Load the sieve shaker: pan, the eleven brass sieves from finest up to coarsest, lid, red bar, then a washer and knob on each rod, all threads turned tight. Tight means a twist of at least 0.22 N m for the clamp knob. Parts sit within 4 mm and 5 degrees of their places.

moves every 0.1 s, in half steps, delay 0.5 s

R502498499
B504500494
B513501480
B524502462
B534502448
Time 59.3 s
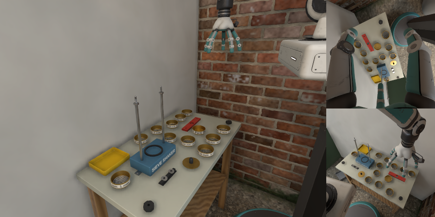C521 R575518499500600500463500407158t500410647i585472647m553573647r447573647l415472647e612397424

B539502441
B538501441
B532501449
B522501464
B510501484
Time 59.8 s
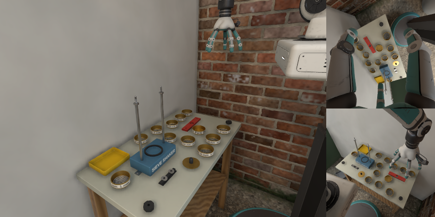C521 R578518507500600500454500411158t500410647i585472647m553573647r447573647l415472647e607397430

hold
hold
hold
hold
hold
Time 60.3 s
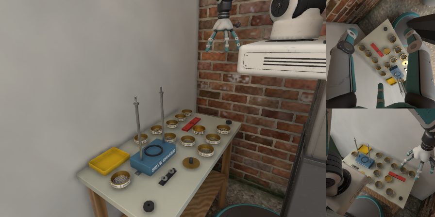C521 R582519521500600500441500419158t500410647i585472647m553573647r447573647l415472647e599397439

hold
hold
hold
R499508496500504500500t500503500i497501500m498498500r502498500l503501500
R494522492500510500500t500506500i494502500m496495500r504495500l506502500
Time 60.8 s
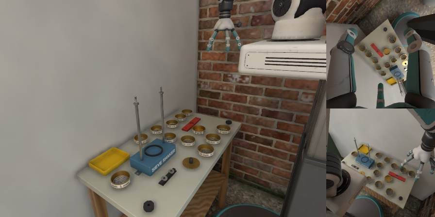C521 R582518521500600500441500419158t500410647i585472647m553573647r447573647l415472647e599397439

R486544486500520500500t500509500i491503500m495492500r505492500l509503500
R479562479500528500500t500511500i490503500m494491500r506491500l510503500
R473574476500534500500t500509500i490503500m494491500r506491500l510503500
R471580475501538501500t500507500i490503500m494491500r506491500l510503500
R471584472501538501500t500505500i490503500m494491500r506491500l510503500
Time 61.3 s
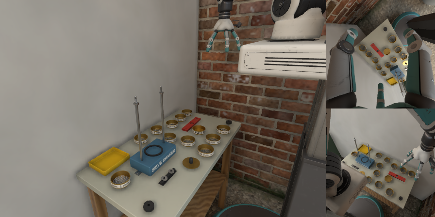C521 R582520520500600500438500421157t500413647i582473647m551570647r449570647l418473647e599397440

R471584472500538500500t500505500i490504500m493491500r507491500l510504500
R471582472500540500500t500506500i490504500m493491500r507491500l510504500
R470582473501540501500t500507500i490504500m493491500r507491500l510504500
R471582472501538501500t500508500i489503500m494491500r506491500l511503500
R471584472500538500500t500509500i496501500m497496500r503496500l504501500
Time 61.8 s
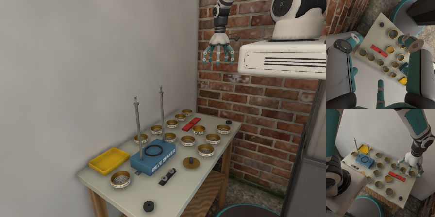C521 R575540514500600500417500444127t500427647i567478647m542557647r458557647l433478647e594402449

R473584473500538500500t500509500i496501500m497497500r503497500l505501500
R471582475501538501500t500509500i497501500
R473582473501540501500t500500499i493502499m496494499r504494499l507502499
R473582473500540500500t500510498i481506496m489484496r511484496l519506496
R471582472500538500500t500502500i500500499m501500500r499500500l500500499
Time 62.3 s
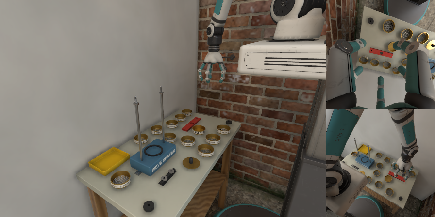C521 R566563507500600500403500477099t500437647i553483647m533544647r467544647l447483647e585411462

R470582473501538501500t500503501i505499501m503504501r497504501l495499501
R470584473501538501500t500499501
R473584473501538501500
R473582473501540501500i501499500
R473580473500538500500
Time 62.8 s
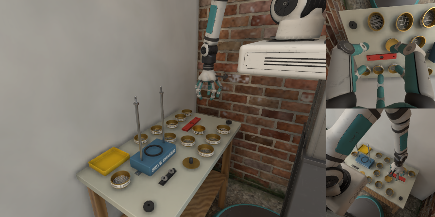C521 R559586501501600500401501513075t500448646i541487645m525535645r475535645l459487645e573426473

R476574476500532500500
R481564482501528501500
R489546489501518501500
R496530493500508500500
R500514497
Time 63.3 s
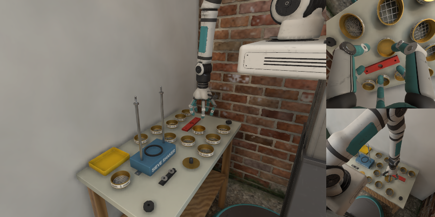C521 R550609494501600500412501547089t500447647i550484647m531542647r469542647l450484647e560446479

hold
hold
hold
hold
hold
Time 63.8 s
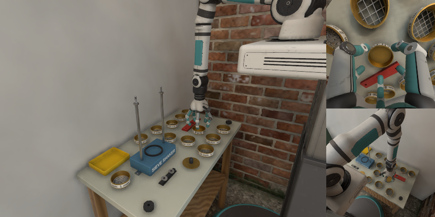C521 R547620491501600500419501559089t500447647i550483647m531542647r469542647l450484647e555457480

R501496499
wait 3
R503510500
R503520500t500502500i498501500m499499500r501499500l502500500
R501530499t500505500i495502500m497496500r503496500l505501500
R501534499t500505500
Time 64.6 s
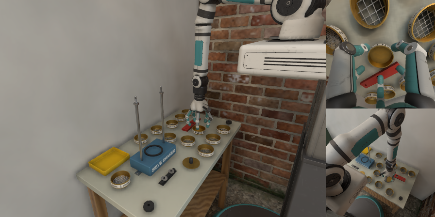C521 R547620491501600500419500559089t500447647i550483647m531542647r469542647l450484647e555456480

R501530499t500505500i495502500m497496500r503496500l505502500
R501520499t500506500i495502500m497496500r503496500l505502500
R501508499t500501500i499500500m499499500r501499500l502501500
Rt500505499i494502499m496494499r505494499l507502499
Rt500508498i490503497m493491497r507490497l511503497
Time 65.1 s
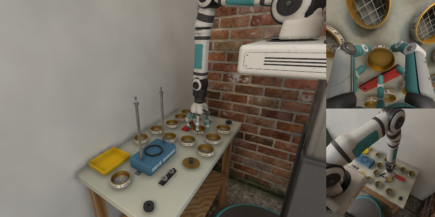C521 R547626491501600500419501559082t500451647i547485647m529540647r471540647l453485647e554462481

R501496501t500510497i487504496m491488496r509488496l513504496
R501484501r508489496
R501468499i489504497m492490497
R501460499
R501458499
R501472499
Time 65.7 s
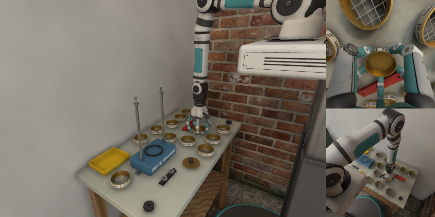C521 R548629491501600500419501559073t500456647i542486646m526536647r474536647l458486647e554465482

hold
hold
hold
hold
R501490499
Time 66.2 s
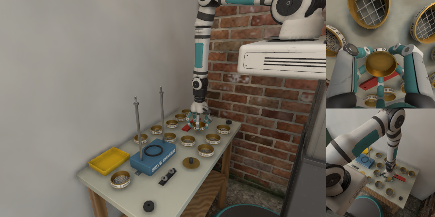C521 R547621491501600500419500559072t500456646i542486646m526536646r474536646l458486646e555457480

R500482494
R490480476501498501500
R480482455500496500500
R470484431500494500500
R461484414500492500500
R458486403500492500500
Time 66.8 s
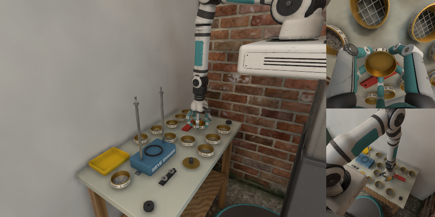C521 R547619491501600500419500559072t500456646i542486646m526536646r474536646l458486646e555455479

R457486401500492500500
R457488401500492500500
R455488403500492500500
R454488404500490500500
R454486407500490500500
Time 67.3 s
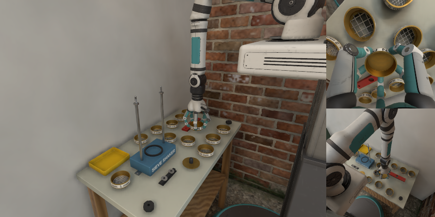C521 R539615475500600500416500555072t500456646i542486646m526536646r474536646l458486646e544451467

R454488407499492501500
R451488410499492501500
R450490423
R453490437499496501500
R450492448
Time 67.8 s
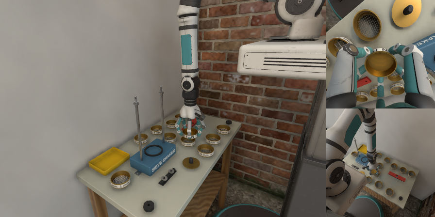C521 R527612449501600500412500548072t500456646i542486646m526536646r474536646l458486646e530448444

R436492457500500500500
R419494468500506500500
R409498495500514500500
R410502521499520501500
R421504535499520501500
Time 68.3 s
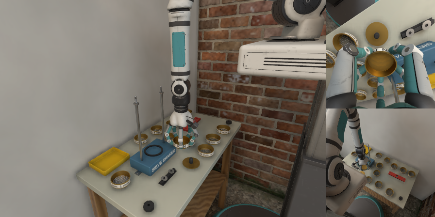C521 R514610427500600500410500543072t500456646i542486646m526536646r474536646l458486646e524446424

R441506535500518500500
R466514523501512501500
R483518511501506501500t500506499i492502498m494493498r505492498l508504498
R496520504t500502500i498501500m498498500r501498500l502501500
R501516501t500499500i501500500m500501500r500501500l499500500
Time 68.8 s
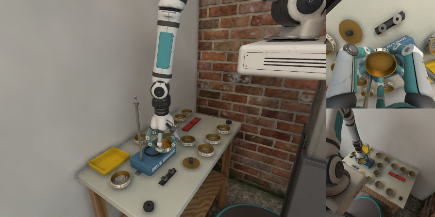C521 R491610425500600500415500553072t500456646i542486646m526536646r474536646l458486646e522451422

R504512501
R503508500t500499500i501500500m501501500r500501500
R503504500t500499500l499500500
Rt500497500i503499500m502502500r498502500l497499500
Rt500495500i505498500m503504500r496505500l494498500
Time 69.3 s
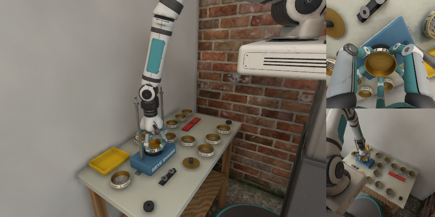C521 R484615429501600500419500559073t500456647i542486646m527536647r473537647l457486647e520458424

Rt500495500i505498500r497504500l496498500
hold
R503496500
R503486500t500498500i502499500m501502500r499501500l498500500
R504474499499502501500
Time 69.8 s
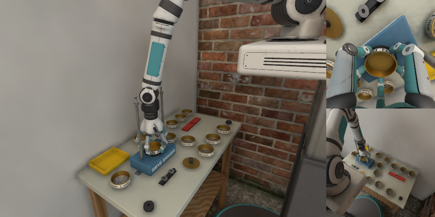C521 R484617429500600500419500559078t500453647i545486646m528538647r472539647l455485647e520459424

R513466493499504501500
R522466483500508500500
R539476466500514500500
R553486449500518500500
R557494436500520500500
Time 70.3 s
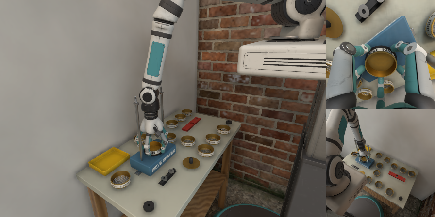C521 R484615429500600500419500559087t500448647i549484646m531542647r470542647l451484647e521456424

R547500426500518500500
R525504415500510500500
R498508408
R467512408499496499500
R443512416499490499500
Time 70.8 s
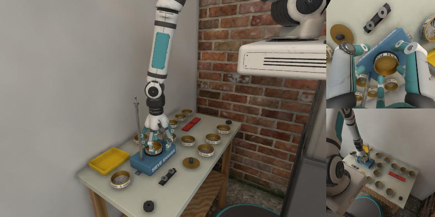C521 R493609420500600500427500568089t500447647i550484646m531542647r469542647l450484646e523449417

R424512429499486501500
R413512443499486501500
R404512470500488500500
R398512495500488500500
R400512519499490501500
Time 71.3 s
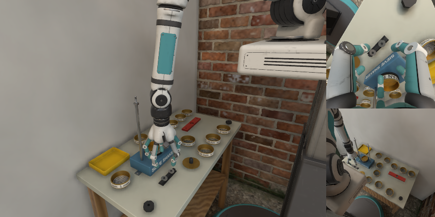C521 R492612397500600500430500571089t500447647i550484646m531542647r469542647l450484646e522453399

R408512531499494501500
R427512532499496501500
R448512525500496503500
R473512516
R490512507
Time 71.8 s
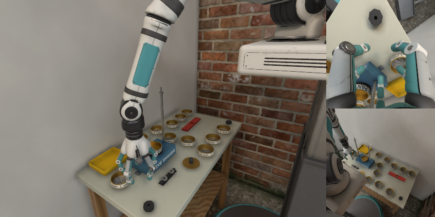C521 R467616388501600501422500562089t500447647i550484646m531542647r469542647l450484646e518467397

R500508503
R503502500500500500500
hold
hold
hold
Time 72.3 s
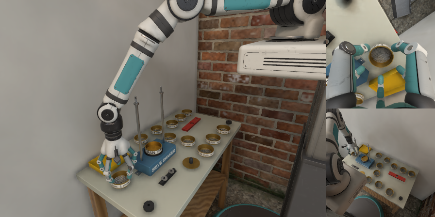C521 R452620394500600500420500559089t500447647i550484646m531542647r469542647l450484646e517478401

R501498501
R501506501
R503516500t500502500i499501500m499499500r501498500l502500500
R503526500t500505500i496502500m497496500r503496500l505501500
R503532500
R503526500t500505500i496501500m497496500r503496500l505502500
R503518500t500505500i495501500m497496500r503496500l505502500
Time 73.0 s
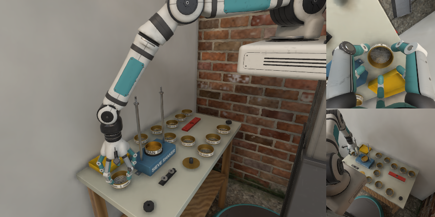C521 R452621395500600500420500559089t500447647i550484646m531542647r469542647l450484646e517480401

Rt500505500m497496500r503496500l505502500
Ri496501500
Rt500502499m497496499r503496499l503501499
R501494501t500506498i493503498m494492497r506492497l508502497
R501482501t500509497i488504497m492489496r508489496l512504496
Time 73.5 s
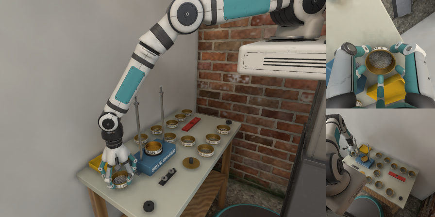C521 R452628394500600500420500559078t500453647i546485646m528539647r472538647l455485647e517487401

R503468500t500509498i489504497l511504497
R503458500
R503456500
R503470500
hold
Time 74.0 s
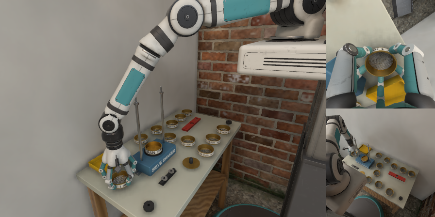C521 R452628394500600500420500559072t500456646i543486646m526536646r474536646l458486646e517486401

hold
hold
R504488501
R510480498
R527476490
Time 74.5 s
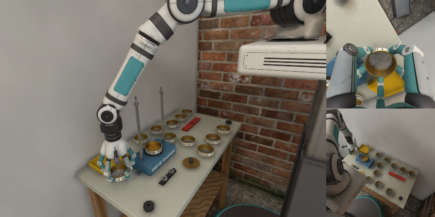C521 R452620394500600500420500559072t500456646i542486646m526536646r474536646l458486646e517479401

R551476480
R575474472500502500500
R593474471500504500500
R602474482500506500500
R605472499500508500500
R601472526499510499500
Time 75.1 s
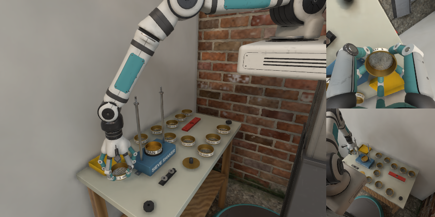C521 R455617393500600500420500560072t500456646i542486646m526536646r474536646l458486646e518471400

R594474550499512499500
R581476571501512499500
R566478581501510499500
R542482589
R518484593
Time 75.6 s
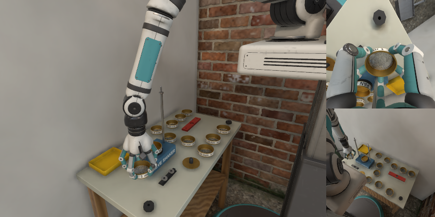C521 R480610389500600500423500564072t500456646i542486646m526536646r474536646l458486646e522453397

R484490591500494500500
R456496585500486500500
R447502571501482499500
R451506553500484500500
R468514533501488501500i489503497r506490497
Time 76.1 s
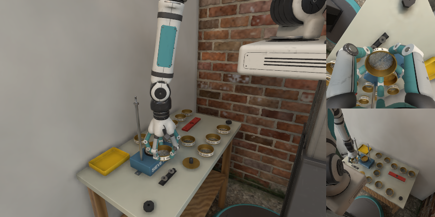C521 R497605409500600500428500570072t500456646i542486646m526536646r474536646l458486646e524444412

R485518516501494501500t500506498i492502498m494493498r505492498l508503498
R497520506t500502500i497501500m498498500r502497500l503501500
R499518501t500499500i501500500m501500500r500501500l499500500
R501514501m501501500
R501508501t500499500i501500500r500501500
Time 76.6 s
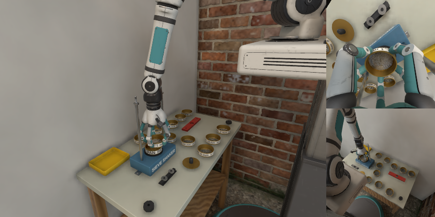C521 R485606428500600499420501560072t500456646i542486646m526536646r474536646l458486646e523449423

R503504500t500499500i501500500m500501500r499501500l499500500
Rt500497500i503499500m501502500r498502500l497499500
Rt500495500i505498500m503504500r496504500l494498500
Ri504499500l495498500
hold
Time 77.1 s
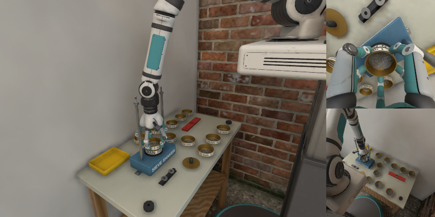C521 R484611430500600500419500559076t500454646i544485646m528537647r474537647l457486646e522454424

R503494500
R503484500t500498500i502499500m501502500r499502500l498499500
R504474499500498500500t500498500
R515468493500494500500
R531468483500488500500
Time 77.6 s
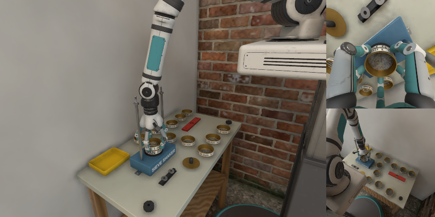C521 R484612429500600500419500559085t500450646i548484646m530541647r470541647l452484646e521454424

R551476471500480500500
R570484465500474500500
R586494472500472500500
R596500485500472500500
R602504510500478500500
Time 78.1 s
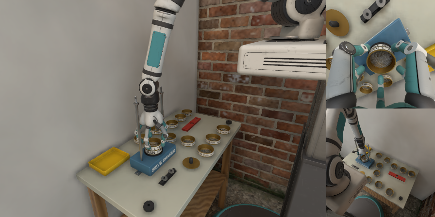C521 R486606428500600500418500557089t500448646i550484646m531542646r469542647l450483646e524448422

R605508533500488500500
R602512553
R597512564500502500500
R590512574500506500500
R587512577501508499500
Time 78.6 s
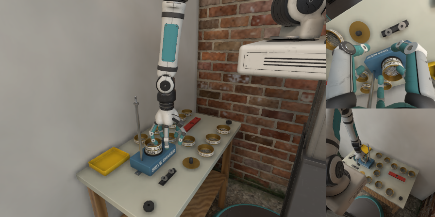C521 R506604422500600501407500536089t500447646i550483646m531542646r469543647l450483646e526441421

R586514578501510499500
R583514578500512500500
R583514578500512500500
R584514580501512499500
R583514581501512499500
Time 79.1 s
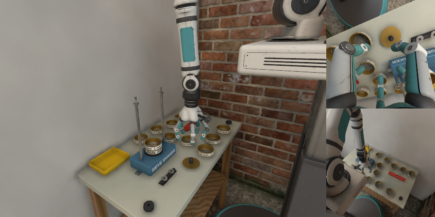C521 R532608438499600500406500535089t500447646i550483646m531542646r469543647l450483646e531444442

R580514581501514499500
R580514581501514499500
R580514581501512499500
R577514581503512500500
R574514576501512499500
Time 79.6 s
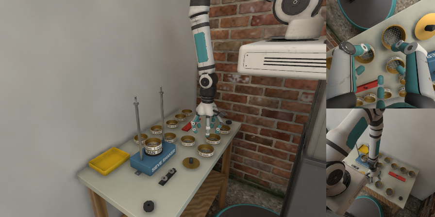C521 R554612459500600499411500545089t500447646i550483646m531542646r469543647l450483646e548449471

R561514563501510499500
R546514548500508500500
R526516525
R513514510
R503508503
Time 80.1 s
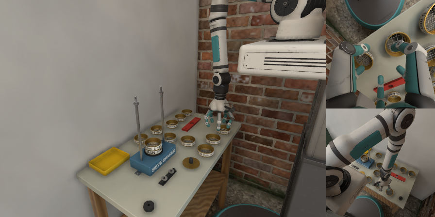C521 R575616481500600500416500555089t500447646i550483646m531542646r469543647l450483646e575452489

hold
R500498497
hold
hold
hold
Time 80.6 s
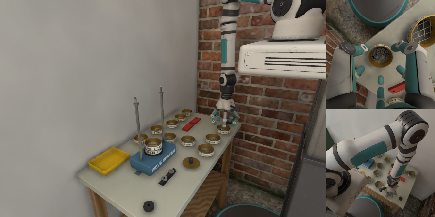C521 R584620490500600499419500559089t500447646i550483646m531543646r469543647l450483646e583456493

R500510497
R499520499t500502500i499501500m499499500r501499500l501501500
R499530499t500505500i496502500m497496500r503496500l505502500
R501534499l508503500
R501530499t500505500i496501500m497496500r503496500l504501500
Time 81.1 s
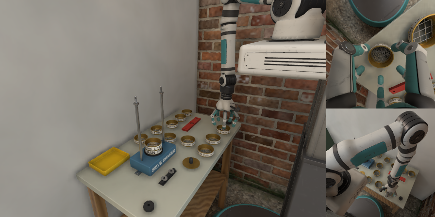C521 R584620490500600500419500559089t500447646i550483646m531543646r469543647l450483646e583456493

R501518499t500505500i495501500m497496500r503496500l504501500
R501508499t500505500m497496500r503496500l504501500
Ri496501500
Rm498497499r502496499
R500496497t500505499i493503499m495493498r505492498l507503499
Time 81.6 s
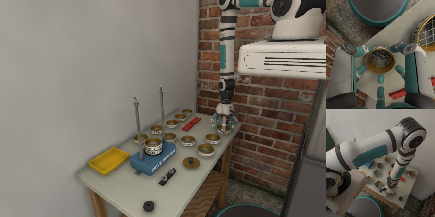C521 R583628490500600499419500559080t500452646i547485646m528539647r472539647l455485646e582464495

R500484497t500509497i489504497m492489496r508489496l511504497
R501470499l511504497
R500460500m493490497
R500458500t500508498
R501472499
R501488499
